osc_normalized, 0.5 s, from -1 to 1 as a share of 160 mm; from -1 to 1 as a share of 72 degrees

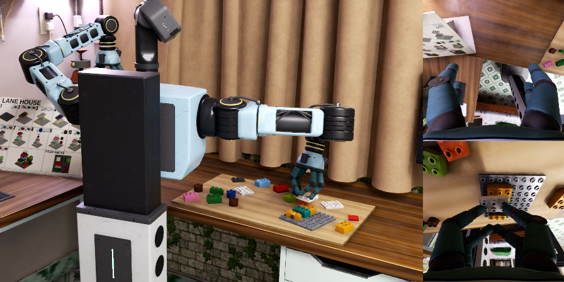R 353 -394 834, -31 15 -94, -42 -91 0, 28, tips 18 -22 131, 19 23 131, -19 7 126, -19 -7 126. L 452 349 1106, 0 0 -100, 0 -100 0, 112, tips 19 66 131, 19 -66 131, -19 -66 131, -19 66 131. Base. Camera -1283 -651 1453, 91 32 -27, 33 -94 1

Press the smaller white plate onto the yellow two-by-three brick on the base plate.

[-0.006, -0.018, -0.061, 0.000, 0.000, 0.000, 0.77, 0.000, 0.000, 0.000, 0.000, 0.000, 0.000, 0.000, 0.000, 0.000, 0.000, 0.000, 0.000, 0.000, 0.000, 0.000, 0.000, 0.000, 0.000, -1.00, 0.000, 0.000, 0.000, 0.000, 0.000, 0.000, 0.000, 0.000, 0.000, 0.000, 0.000, 0.000, 0.000, 0.000, 0.000]
